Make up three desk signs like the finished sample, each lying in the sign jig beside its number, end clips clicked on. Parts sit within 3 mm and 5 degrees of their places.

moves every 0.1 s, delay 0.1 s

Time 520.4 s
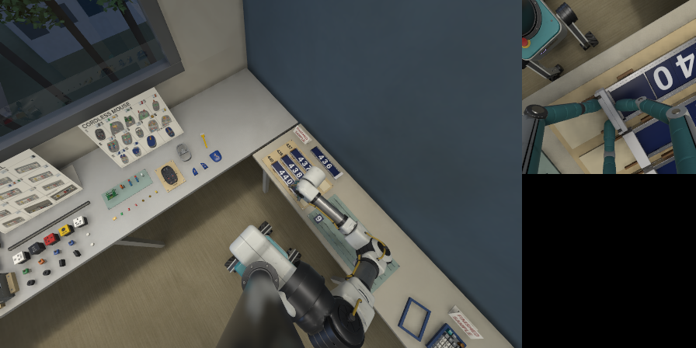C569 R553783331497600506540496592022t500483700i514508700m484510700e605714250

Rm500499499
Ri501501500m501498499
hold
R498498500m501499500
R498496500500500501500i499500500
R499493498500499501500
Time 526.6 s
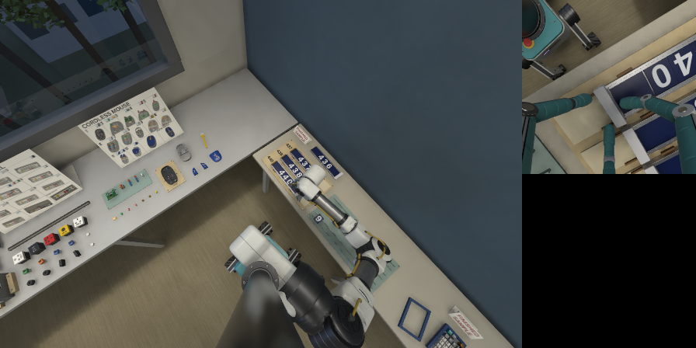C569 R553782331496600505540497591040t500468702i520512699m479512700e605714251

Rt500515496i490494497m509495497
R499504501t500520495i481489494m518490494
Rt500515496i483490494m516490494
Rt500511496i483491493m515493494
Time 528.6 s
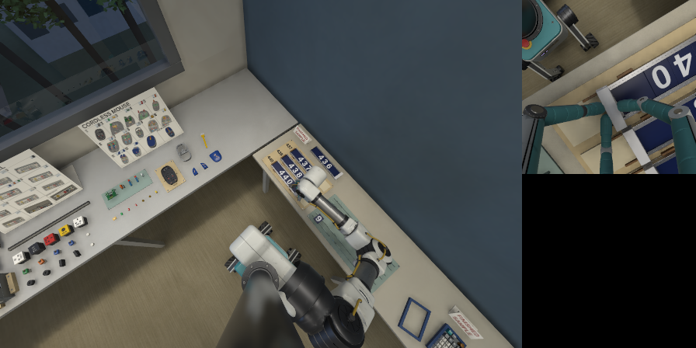C569 R554781330496600506540497591013t500488697i515509699m491501696e606714250

R511496486i488490495m507502498
Rt500503499i489491496m506502499
R500499498m505503499
Ri489492496
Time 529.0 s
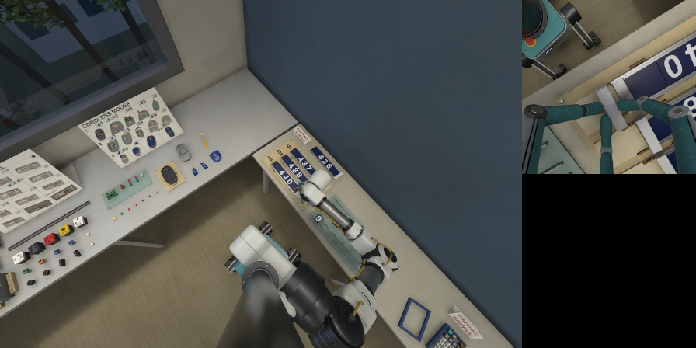C569 R557780326496600506541496591013t500487697i515509699m491501696e609713246

Rt500503499m504503499
R498499501500500499500i490492496
R493500505501498497500
R488501509503495495500
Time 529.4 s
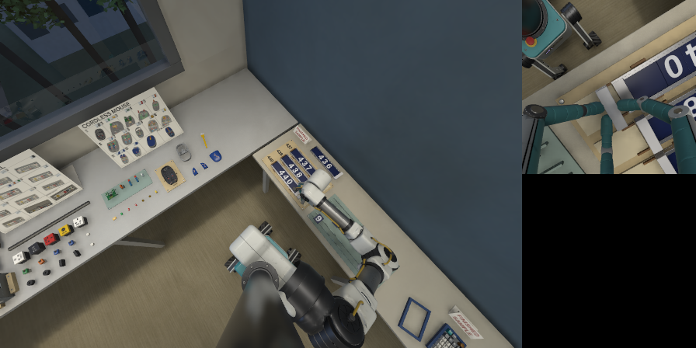C569 R557780327496600506541496591014t500487697i515509699m491502696e609713246

R486502510503495494500t500504499i489491496m506502499
R488502509503497495500
R492503505
R496503503
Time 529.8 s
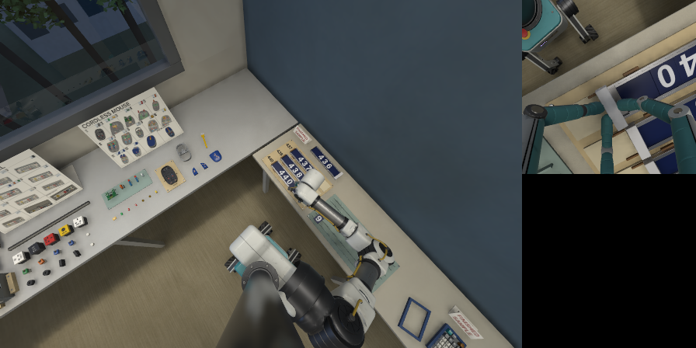C569 R554781330501600509537492593014t500487697i516509699m491502696e607714249

R499503502t500503499i489492496m504502499
R501501502
R501500502i490493496
R501500502
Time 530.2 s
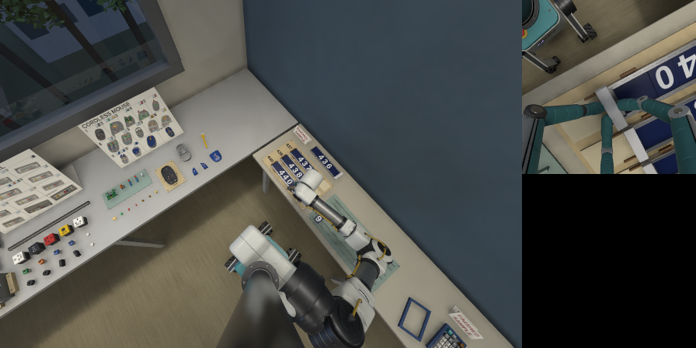C569 R554782330502600509537491593014t500487697i515509699m491502696e606714250

R501501502499500502500i489492496
R501502502497500504500
R500502502496500505500
R499502503497500504500
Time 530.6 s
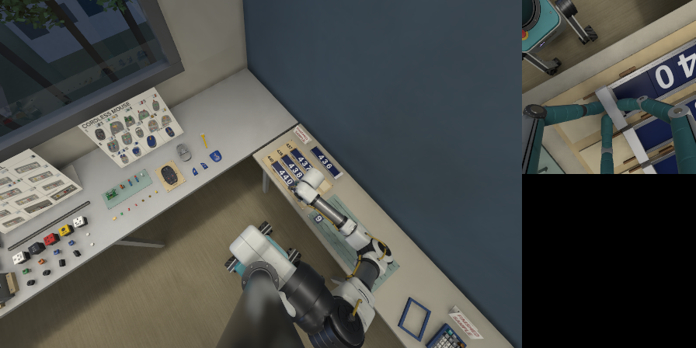C569 R554782331499600507537494593014t500487697i516509699m491502696e606714250

hold
R497501502t500503499i491495497m503502500
Rt500501500i497498499m501501500
Rt500499500i501500500m500501500
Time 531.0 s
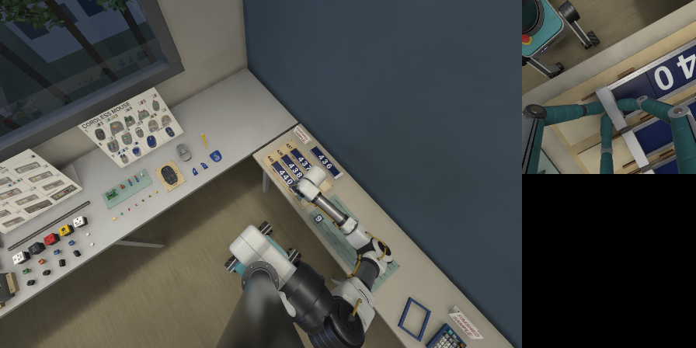C569 R554783331496600505537496593014t500487697i516509699m491501696e606714251

Rt500498500i501500500m499501500
Rt500497500i502501500m498502500
Rm498502500
hold
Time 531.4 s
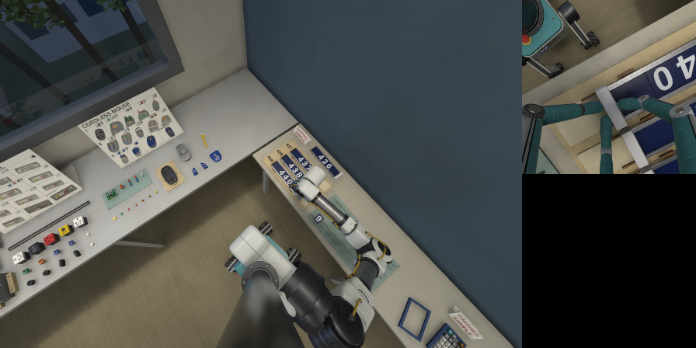C569 R554783331496600505537496593018t500484697i517510699m489502696e605714251

hold
Ri502501500
R498496500498501499500
R498492501497502498500
R496487503496503497500t500499500i499500500m498502501
